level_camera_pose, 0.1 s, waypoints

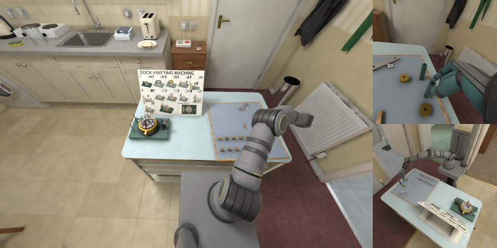R 550 623 502, -34 88 32, 69 0 73, 4, tips 13 27 104, 13 49 105, 5 37 60. Base. Camera 698, 0 81 58, 100 0 0
R638656376466588532569500573004t500500500i500500500m500500500 B500500500

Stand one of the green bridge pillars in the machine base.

R634649375466589532568500573000t501514495i502486495m500500497
